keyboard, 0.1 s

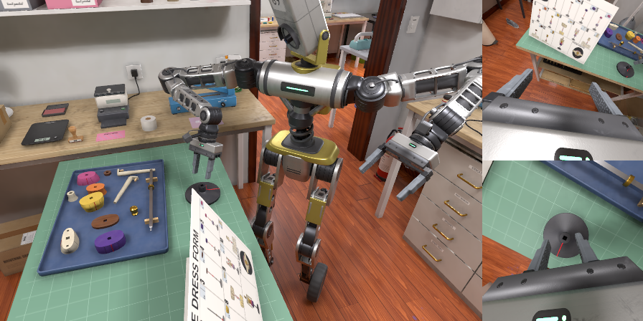R -143 648 880, -19 94 -28, -83 0 56, 49. L 344 464 593, -72 60 -35, -43 0 90, 110. Base. Camera 751, 0 56 83, 100 0 0

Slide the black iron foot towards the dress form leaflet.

R> a2 f11 s1
